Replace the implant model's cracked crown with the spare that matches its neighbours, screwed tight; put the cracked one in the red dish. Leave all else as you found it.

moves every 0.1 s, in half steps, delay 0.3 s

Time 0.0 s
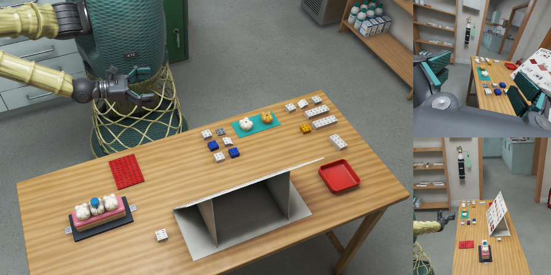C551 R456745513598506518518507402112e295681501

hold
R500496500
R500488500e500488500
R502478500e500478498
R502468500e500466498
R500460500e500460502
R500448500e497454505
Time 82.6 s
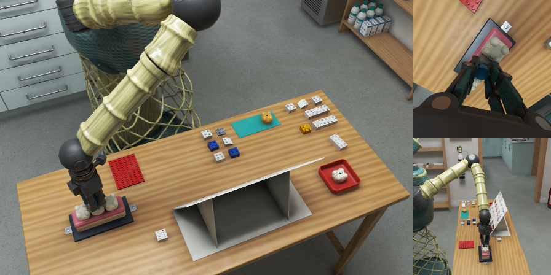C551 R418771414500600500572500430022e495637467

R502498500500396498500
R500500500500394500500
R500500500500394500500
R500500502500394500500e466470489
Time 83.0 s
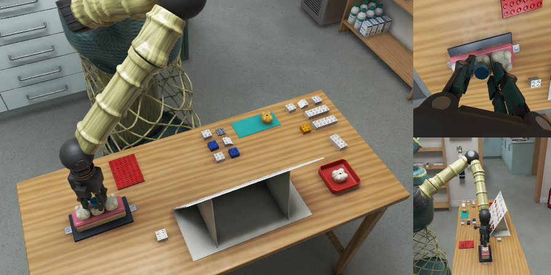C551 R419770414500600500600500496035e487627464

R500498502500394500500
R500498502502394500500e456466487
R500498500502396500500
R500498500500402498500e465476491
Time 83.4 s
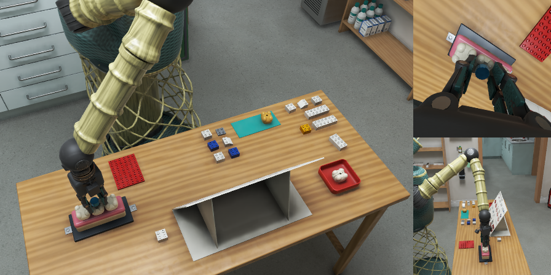C551 R418771414500600500573500569035e481622462

R500500500500406498500
R502500500500400500500
R502500500500392500500e437462487
R500498502500390500500
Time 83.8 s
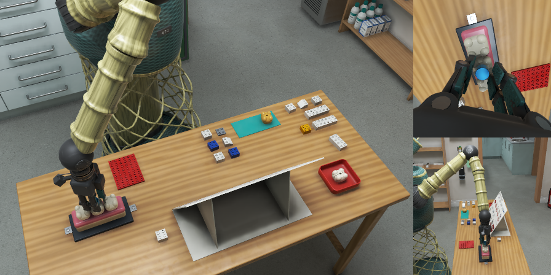C551 R418770414500600500506500600035e472615460

R498498501500390498500
R500498500500388498500e414464481
R500500500500390500500e412468480
R500500500500390500500
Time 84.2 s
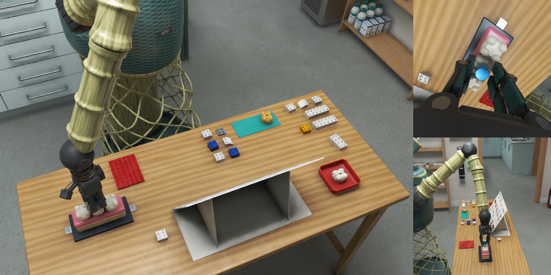C551 R418770414500600500432500574035e460608457

R502500500500390500500
R502498500500390500500e427482488
R501498502500390500500
R498498501502390499500
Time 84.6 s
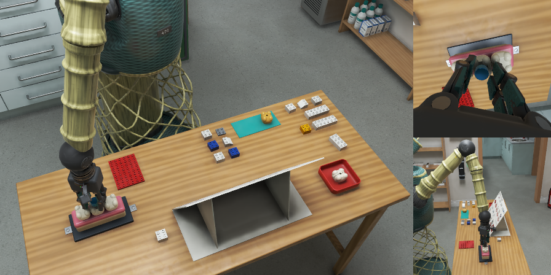C551 R418771414500600500400500499035e442601453

R500500500502390499500
R500500500500394500500
R500500500500398500500
R502498500500402500500
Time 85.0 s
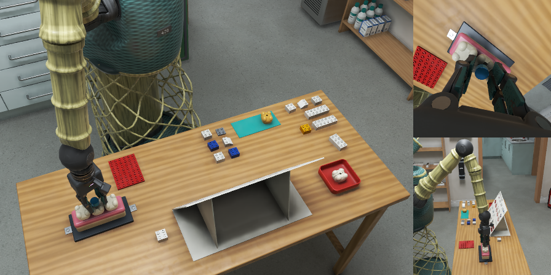C551 R418770414500600500434500425035e428598451

R502498500500400500500
R501500502500440500483e512502503
R500500502500522500500
R500500502500586500500
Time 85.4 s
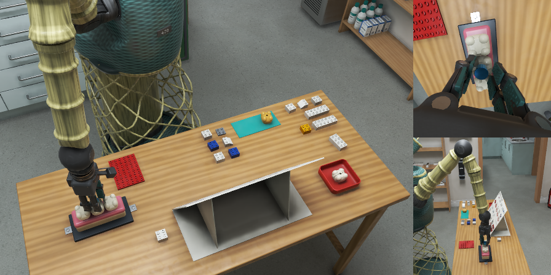C551 R419770414500600500514500401035e421598450

R500498500500610500500
R500498500500614500500
R500498500500612502500
R500498500500610502500
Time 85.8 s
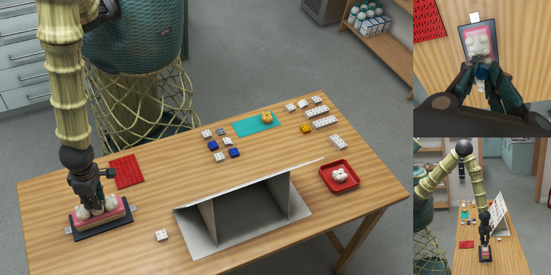C551 R418771415500600500482500402023e426598451

R500498500500610502500e583520514
R500498500500610502500
R500498500500612502500e594532521
R500498500499610504500
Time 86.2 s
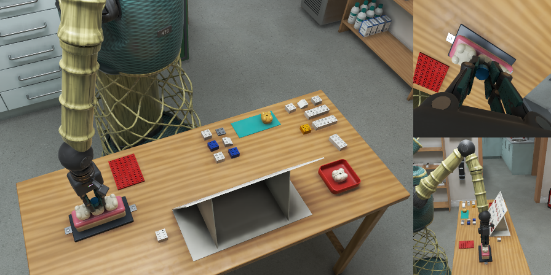C551 R418771415501600500414501449022e440601453

R500498500500610502500e591542523
R500498500500610502500e582542518
R500498500500610502500e574542518
R500498500500610502500
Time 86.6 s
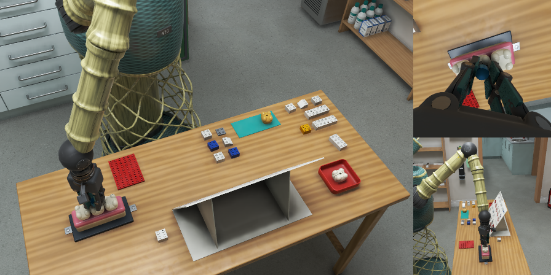C551 R418771415501600500404501529023e458608457

R500498500501608502500e560540517
R500498500501606502500
R500498500500606502500
R500498500500606502500e538530514
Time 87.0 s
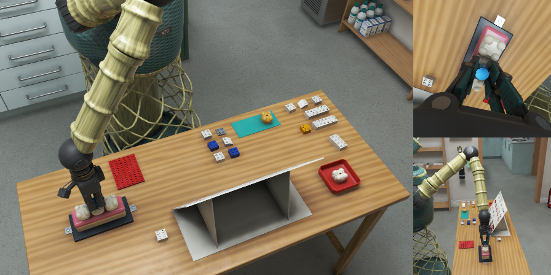C551 R418771415501600500457501590022e474616460

R500498500500604502500
R500498500500606502500
R500498500500606502500
R500498500500606502500e521522507
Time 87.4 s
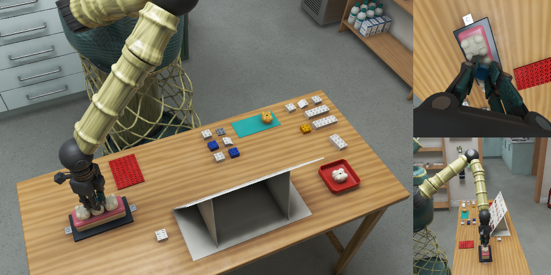C551 R418771414500600500533500594022e483624463

R500498500500604500500
R500498500500606500500
R500498500500606502500
R502498500500604502500
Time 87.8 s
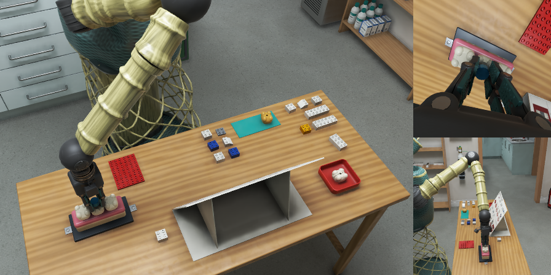C551 R418771414500600500591500542022e489630465

R502498500500604502500
R500498500500602500500
R500498500500576500500
R500498500500534500500
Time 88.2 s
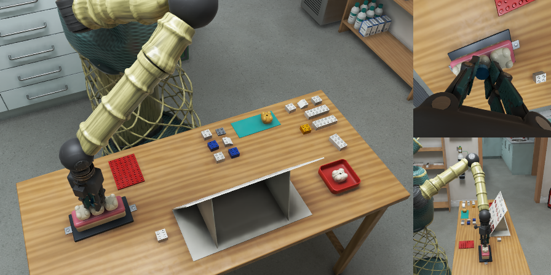C551 R418771414500600500590500456022e494635467

hold
hold
R500498500500454500512e456448485
R500498500500410500500e445434482
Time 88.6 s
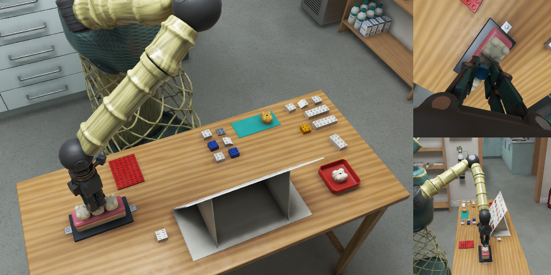C551 R418771414500600500570500428022e495637467

R500498500500394500500
R501500502500394500500
R503498503500394500500e469470490
R498498501500394500500
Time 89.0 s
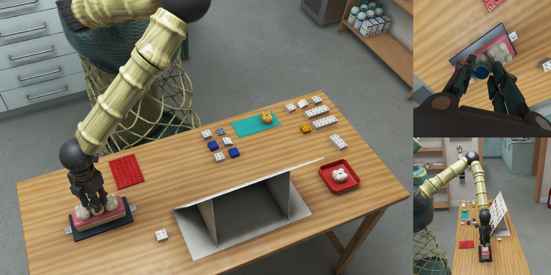C551 R418771414500600500593500463035e489630465

R498500500502394499500
R500500500502394500500e462472488
R502498500500394500500
R500498502500394498500
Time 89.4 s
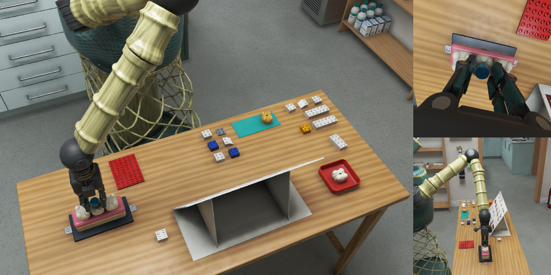C551 R418771414500600500591500541035e483624463

R500498502500398498500
R500500500500402500500e471480493
R500500500500404500500
R501500502500400500500
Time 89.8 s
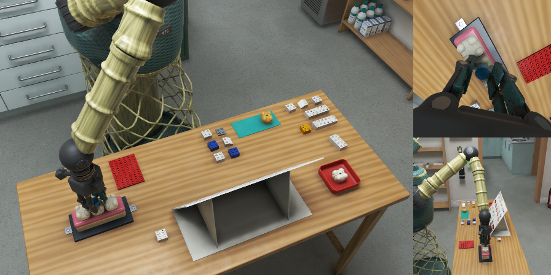C551 R418771414500600500535500594035e475617461

R500498500500394500500e432458485
R498498500500390500500
R500500500500390498500
R501500502500388498500e416468483
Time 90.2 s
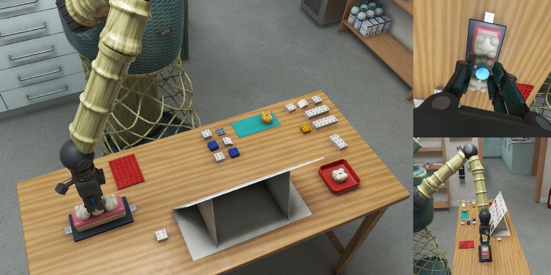C551 R418771414500600500462500593035e467612459

R502498500500390500500e415470485
R500498500500390500500
R500500500500390500500
R500500500500390500500e431486487
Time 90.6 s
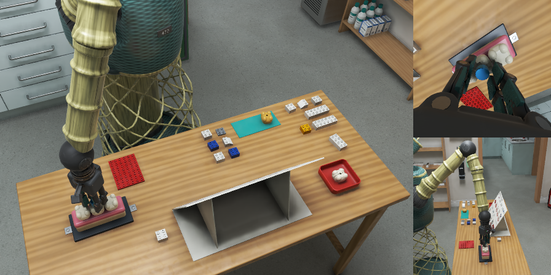C551 R418771414500600500406500534035e449604455

R500498500500390500500
R500498502502390500500
R500500502502390500500
R502500500500394498500
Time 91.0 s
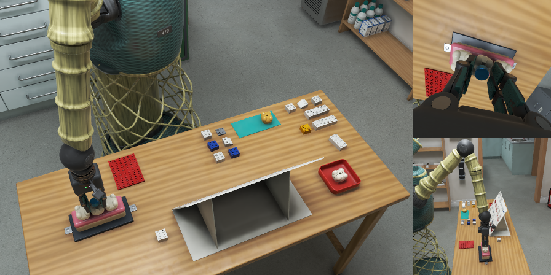C551 R418771414500600500412500453035e433599452

R500500500500400498500
R500498500500400500500
R501498502500402500483
R501498502500462500500e520502503
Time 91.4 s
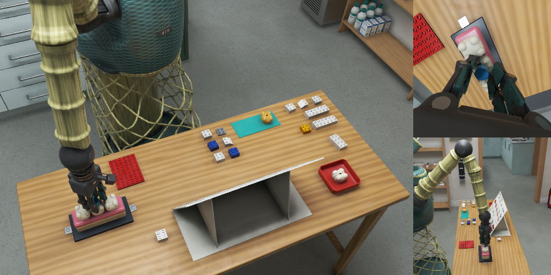C551 R419771414500600500473500404035e422598450

R498500501500548500500
R500500498500598502500
R500500500500612502500
R500500500500614502500e559510511
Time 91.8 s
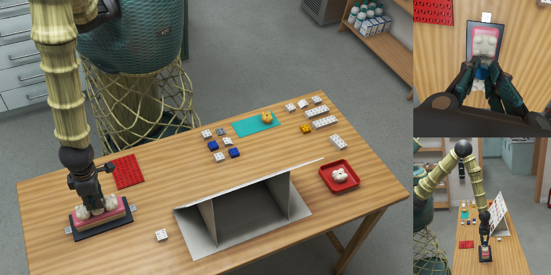C551 R418771415500600500515500401023e422598450

R500500500500614502500
R500500500500612502500
R500500500500612502500
R500500500500612502500e591530516
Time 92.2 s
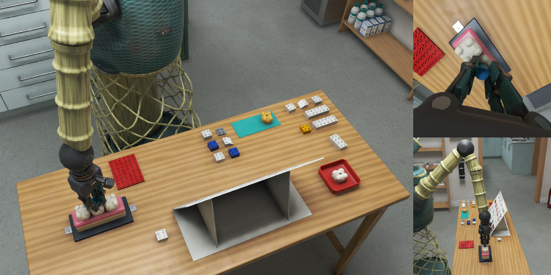C551 R418771414500600500438500421022e433600452

R500500500500612502500
R500500500500612502500e594540519
R500500500499610504500e590542520
R500500500499610504500
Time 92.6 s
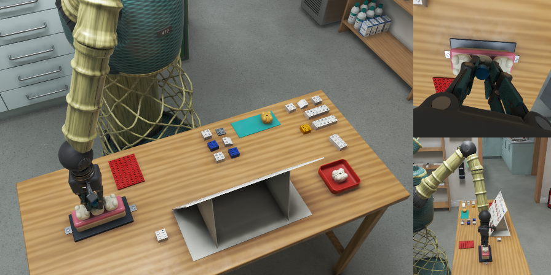C551 R418771414501600500400501494022e450604455

R500500500500610502500
R500500500500610502500e566544518
R500500500501606502500
R500500500501606502500e548536514
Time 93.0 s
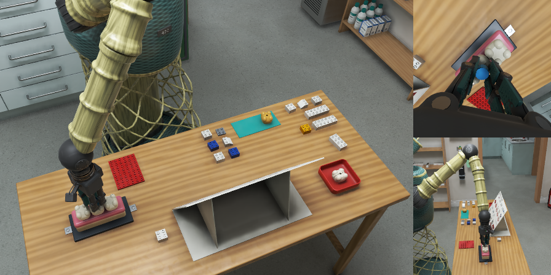C551 R418771414501600500428501570022e467612459

R502500500500606502500
R502500500500606502500
R502500500500604502500
R500500500500604502500e527526507
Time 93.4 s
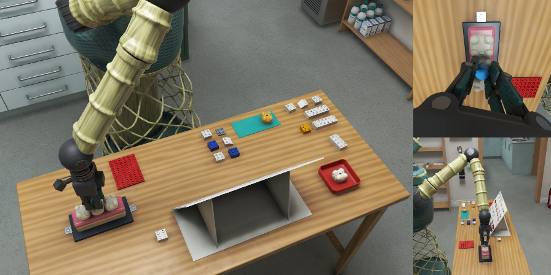C551 R418771414500600500501500600022e479621462

R500500500500606500500
R500500500500606500500
R502500500500606502500
R502500500500606502500
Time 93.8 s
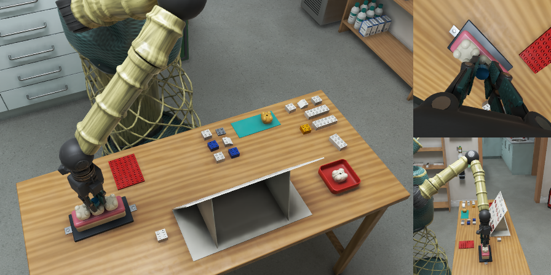C551 R418771415500600500578500562022e488628464

R502500500500606500500
R500500500500604500500
R500500500500604502500e511512505
R500500500500598502500
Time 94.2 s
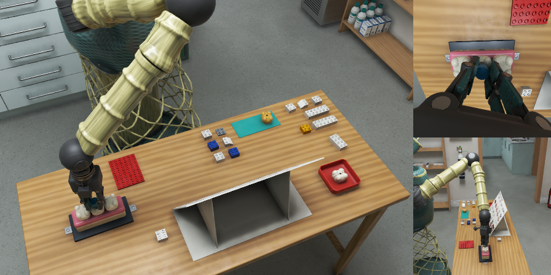C551 R418771415500600500600500498022e492633466

R500500500500562500500
R500500500500524500500
hold
hold
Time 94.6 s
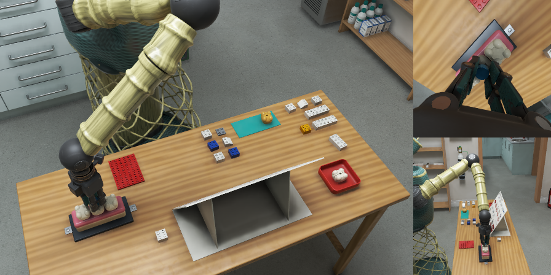C551 R418771415500600500573500432022e494636466

R500500500500454500512e460456486
R500500500500410500500
R500500500500394498500e462458488
R502498500500394500500
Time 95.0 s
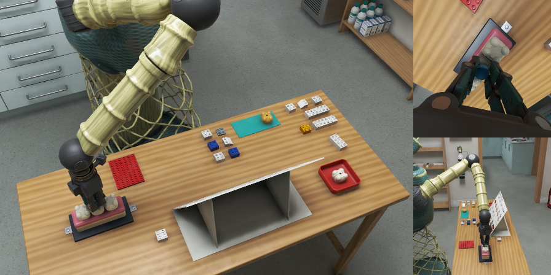C551 R418771415500600500578500438023e492633465

R502498500500394500500
R500498502500394500500e469472490
R500500500500394498500
R500500500500394498500
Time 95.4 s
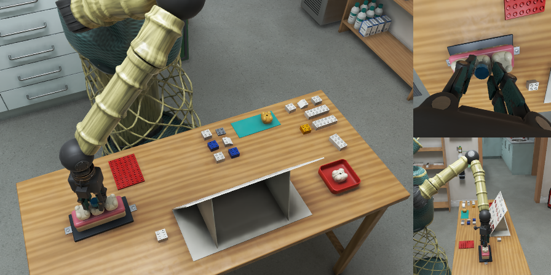C551 R419771414500600500600500502035e486627464

R500500502500394500500e459468490
R501498502500394500500
R500498500500398500500
R500498500500402500500e471480493
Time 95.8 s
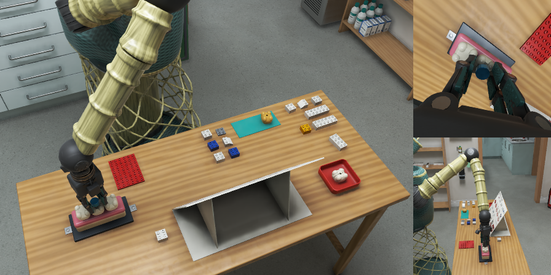C551 R418771414500600500561500580035e477619461

R500500500500404500500
R501500502500400500500e448470487
R500498502500394500500
R498498500500390500500e422460483
